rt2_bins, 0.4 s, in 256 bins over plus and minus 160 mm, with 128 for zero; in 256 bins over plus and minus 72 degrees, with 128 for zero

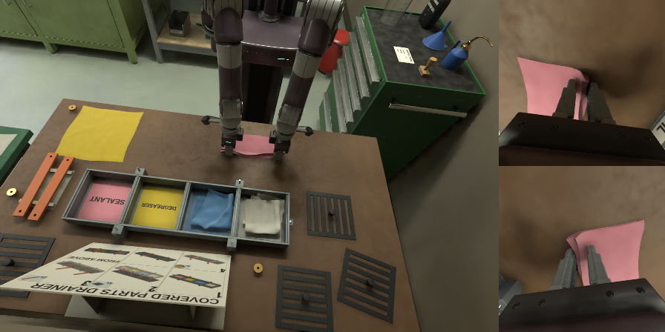R 459 -91 23, 0 0 -100, -100 0 0, 22. L 454 93 24, 0 -1 -100, 100 1 0, 23. Base. Camera 1019 -28 812, -53 2 -85, -9 99 8

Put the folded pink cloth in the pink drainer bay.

0 135 128 128 128 128 128 195 135 128 129 128 128 128 193 128 128 128
